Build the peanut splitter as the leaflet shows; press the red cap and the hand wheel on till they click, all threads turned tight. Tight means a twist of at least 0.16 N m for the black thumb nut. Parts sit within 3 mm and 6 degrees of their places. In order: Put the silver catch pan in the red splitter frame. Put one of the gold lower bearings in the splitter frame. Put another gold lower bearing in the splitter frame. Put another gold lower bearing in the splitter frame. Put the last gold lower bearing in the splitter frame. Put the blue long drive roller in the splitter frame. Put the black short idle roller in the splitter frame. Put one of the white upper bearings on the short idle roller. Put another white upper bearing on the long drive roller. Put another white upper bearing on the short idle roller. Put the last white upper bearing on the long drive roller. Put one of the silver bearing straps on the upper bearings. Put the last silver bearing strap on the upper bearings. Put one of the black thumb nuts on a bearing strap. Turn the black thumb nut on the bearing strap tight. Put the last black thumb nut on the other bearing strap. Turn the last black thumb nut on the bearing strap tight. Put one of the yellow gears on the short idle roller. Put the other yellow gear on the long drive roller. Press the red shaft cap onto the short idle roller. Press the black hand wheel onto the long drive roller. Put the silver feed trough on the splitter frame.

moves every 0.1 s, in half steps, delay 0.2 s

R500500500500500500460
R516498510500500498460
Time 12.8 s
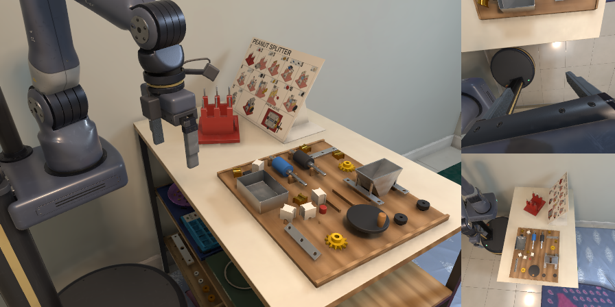C531 R471589391499600500565500424110e408496437

R540494526502498494460
R560492536502498492460
R568492540502498492460
R560492536502498492460
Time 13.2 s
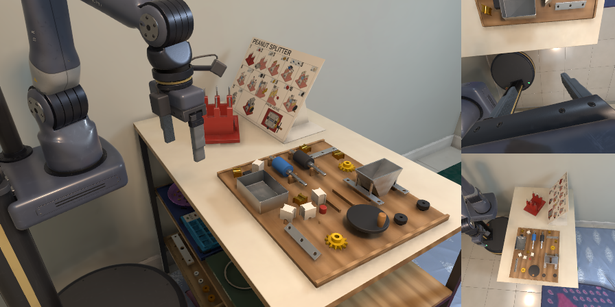C531 R477588394502600501565499424087e410496438

R544494526502498492460
R540494524502498494460
R548492530504498494465
R568490540504496490500
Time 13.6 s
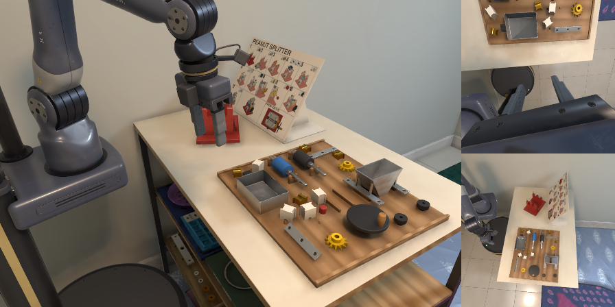C531 R489587401507600502566496425051e414497438

R584490549506496488500
R592488557508496488500
R592488557508496488500
R574500546506498490500
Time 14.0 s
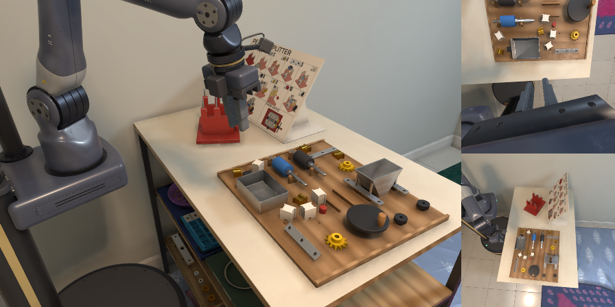C531 R505585411514599506568495427020e420499438

R546520528504498494500
R524524514
hold
R500500500500500498500
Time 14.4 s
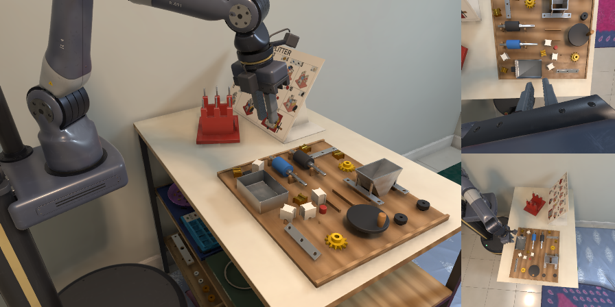C531 R519587419519598510569494428020e429503438

hold
hold
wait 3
R496498502
hold
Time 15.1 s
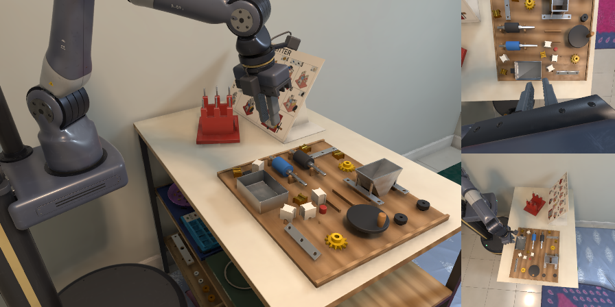C531 R519588420520597510569493428020e430503438

hold
R498504502
R488526514498506508500
R478550528498512516500
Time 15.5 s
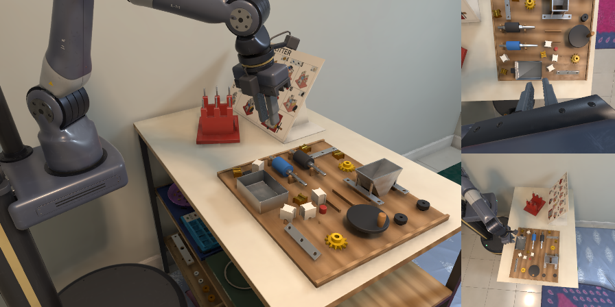C531 R519588420520597510569493428020e430503438

R478560532496514518500
R478556528496514516500
R480546526496512514500
R480542524496510512500
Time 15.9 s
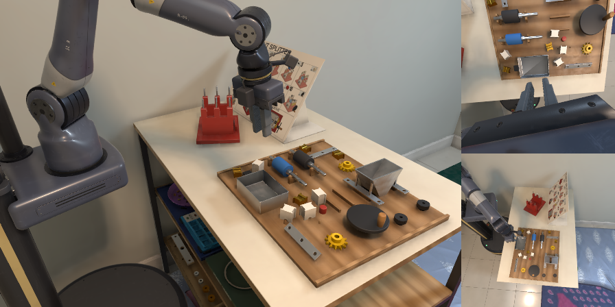C531 R515599425510599506563499422020e433504440

R478556530492510516500
R470574540490514520500
R466588546488518522500
R466590546486516520500
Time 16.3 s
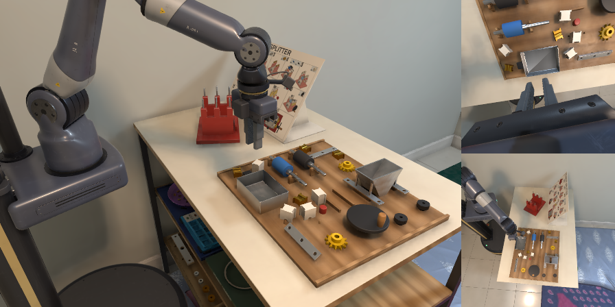C531 R510611432498600501556502417020e438507443

R476580534488510514500
R486560518494506508500
R492532506
R498510502
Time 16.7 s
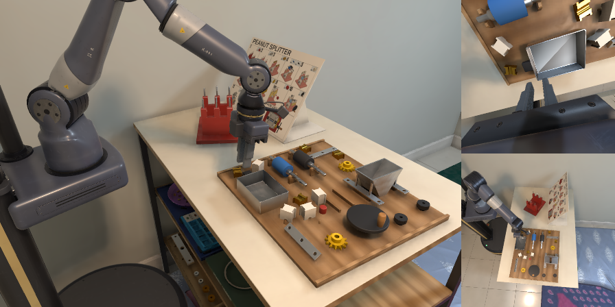C531 R504629440486599493547500412020e447513448

hold
hold
hold
R496512498498500500500
R494526498
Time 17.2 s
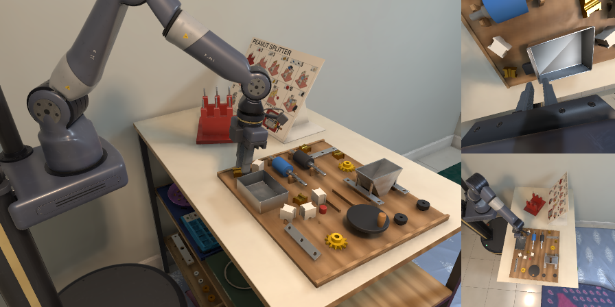C531 R503632441485599493546500411020e450516448

R494530500
R496528498
R498526498
R500524500
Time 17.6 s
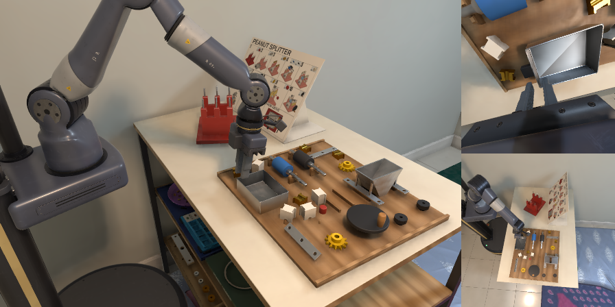C531 R502637440485598492546500411020e452517448

R498514500
hold
hold
R500498500500500498480
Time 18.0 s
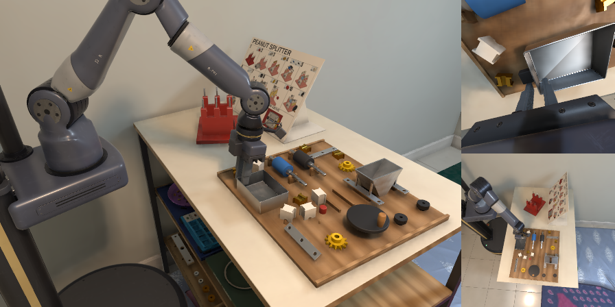C531 R502641440484598492546500411020e454520448

hold
hold
hold
hold
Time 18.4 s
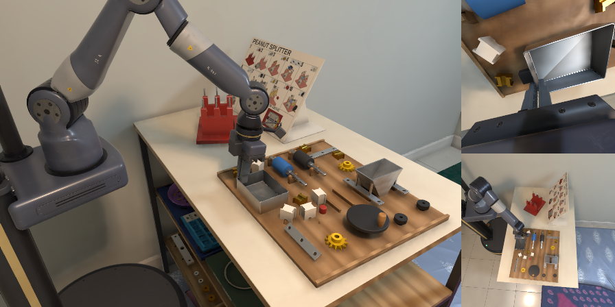C531 R502641440485599492546499411003e454520448

hold
R496468502
R494434508500498500500
R490408524500490500500
R482398542498484500500
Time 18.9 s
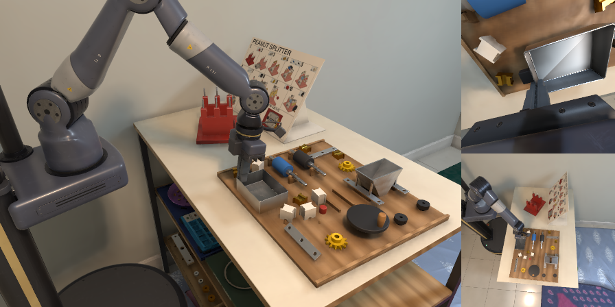C531 R502637441485599492546500411002e450516448

R478392554498480500500
R474394560500478500500
R472404570500474500500
R468418580500470502500
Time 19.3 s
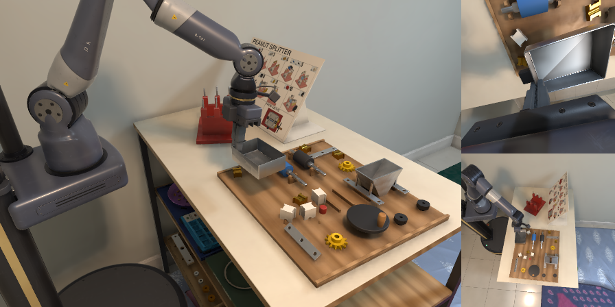C531 R499617449486599489556499417002e439507453

R463434592500466502500
R461450602500464500500
R459466608500460500500
R459480610502458500500
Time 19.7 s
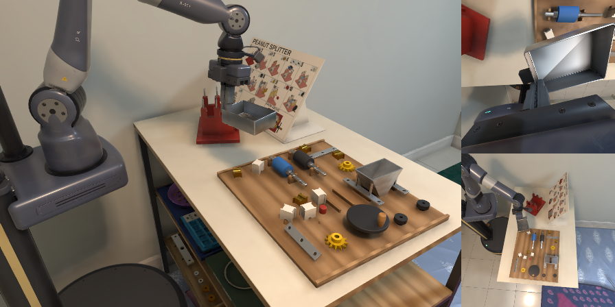C531 R493599466488598486573499431002e426500459

R457494612502460500500
R457504614500460500500
R459512612500458500500
R459516612502458502500
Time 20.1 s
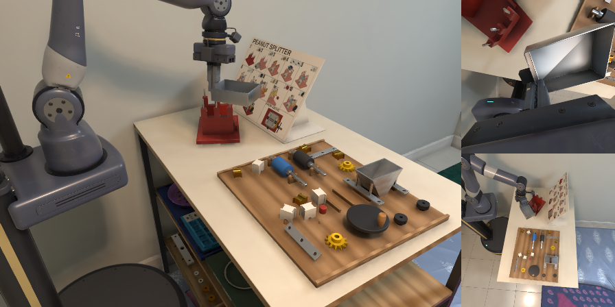C531 R483594490493598484590499457002e419498466

R459518610502460502500
R463520604500462500500
R474530576502474498500
R484538542502486500500
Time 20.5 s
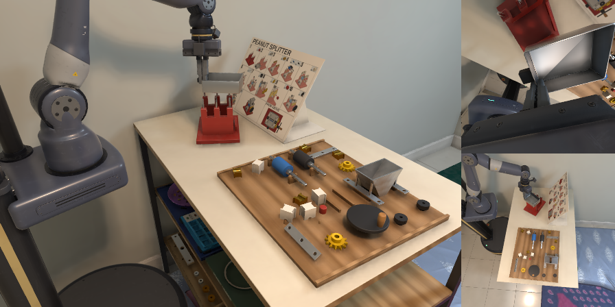C531 R474597515498598482599500487002e418500476

R494526516502494500500
R500510504
hold
R500500498500500500500
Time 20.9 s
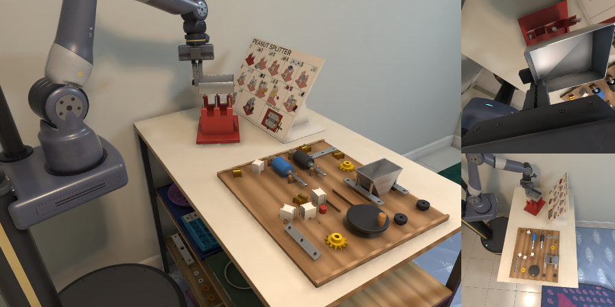C531 R470603527500598482600500501002e419503483

R500498498
hold
hold
hold
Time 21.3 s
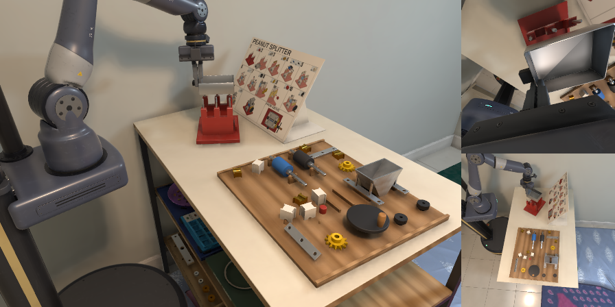C531 R470604527500598482600500501002e419503483

hold
hold
R500498496
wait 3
R484506498500500498500
R472514498
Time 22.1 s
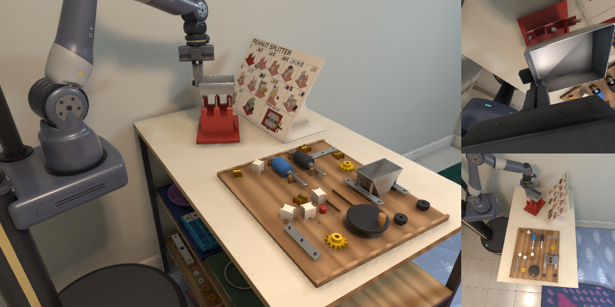C531 R470604526500598482600500501002e419503483

R480526498
R492538498
R500544500
R502544500
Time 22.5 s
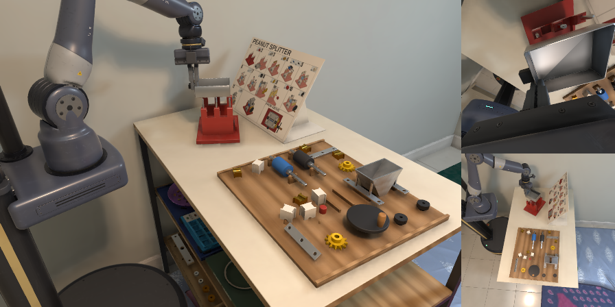C531 R466607526501598482600499501002e418503483

R500544498
R500544498
R500544498
R500544498500500498500
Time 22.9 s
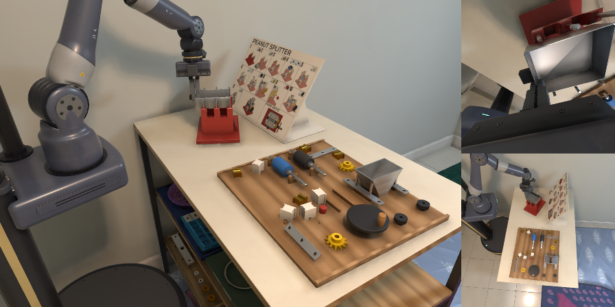C531 R466618526501598482600499501002e421506487

R500542500
R500542500
R500544498
R502542498
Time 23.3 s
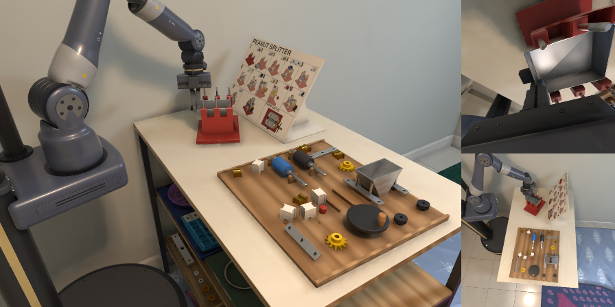C531 R466628526501598481600499501002e425510492

R506534498
R512524500
R516514500
R516506500
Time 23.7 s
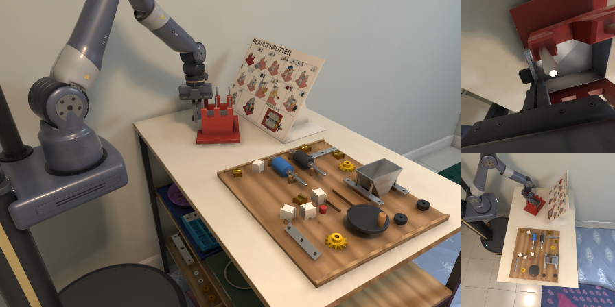C531 R467637526501598481600499501002e429514496

hold
hold
R504502498500500498500
hold
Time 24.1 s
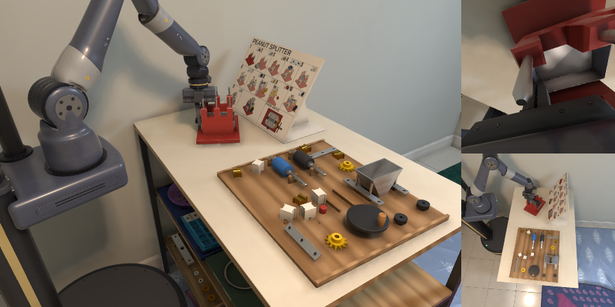C531 R469639526501598482600499502002e431516496

hold
R504502500500500498511
hold
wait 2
R500488496
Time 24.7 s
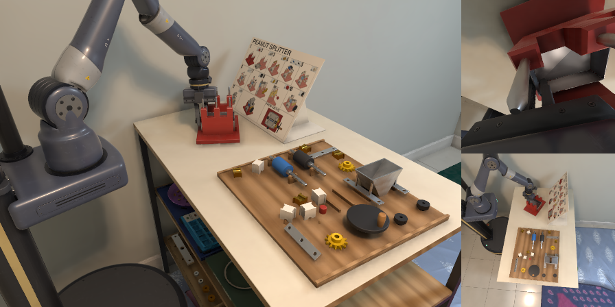C531 R470640526501598482600499502013e432516497

R500468498
R498456498
R498454498
R498448498
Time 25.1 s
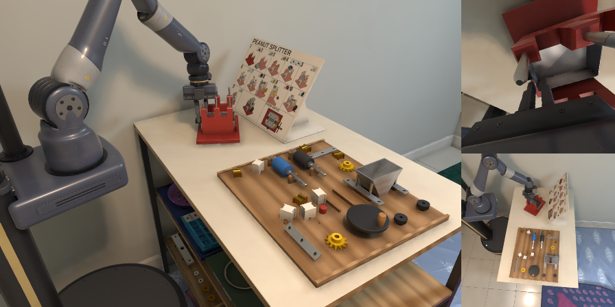C531 R470635526502598482600498502013e430515495

R498440498
R498432496
R498424496
R498422498
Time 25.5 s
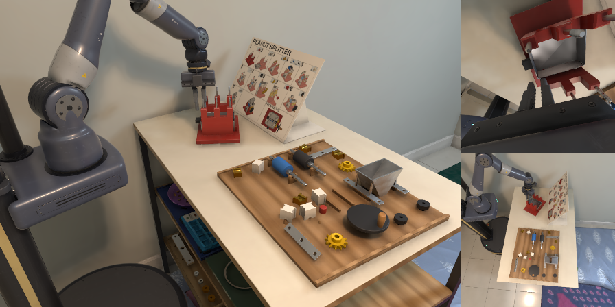C531 R470623526502598482600498502013e426509491

R498430498
R500452498
R500478498
hold
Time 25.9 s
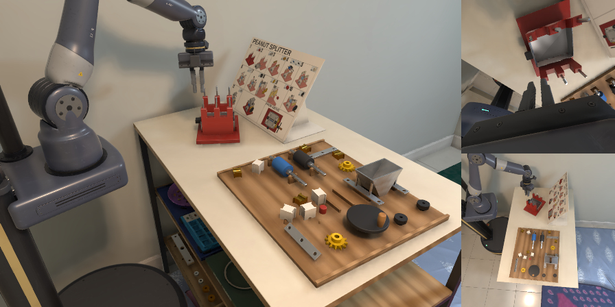C531 R470608526502598482600498502013e420504484

hold
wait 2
R512494472502498502525
R524488444504498504500
R532482422506498504500
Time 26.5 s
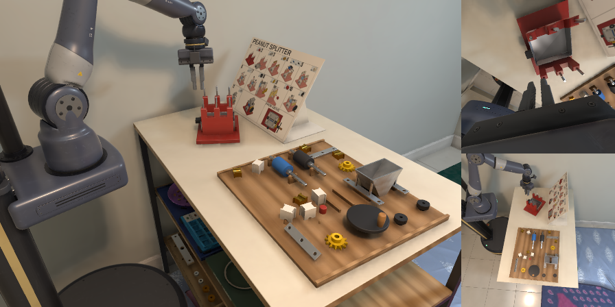C531 R470606526502598482600499502013e419503483

R535482414508496504500
R530484420508496504500
R526488436506496502500
R520492454
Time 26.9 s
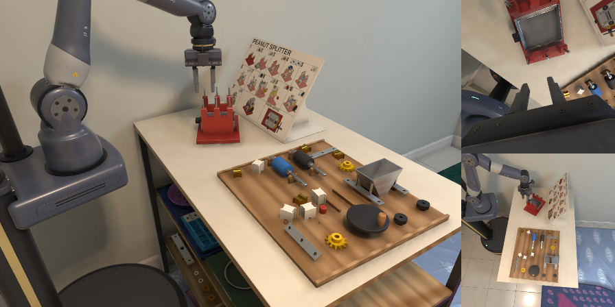C531 R477603509498599487600502504038e419500475

R518496458502498500500
R522498446504498500500
R530502428506498500500
R539514410506498500500
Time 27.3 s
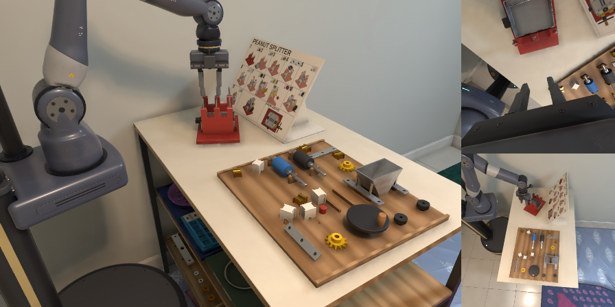C531 R482601498498600491600503506038e419499469

R543526402506496500500
R543544404506496498500
R539560414506498496500
R532580428504498496500
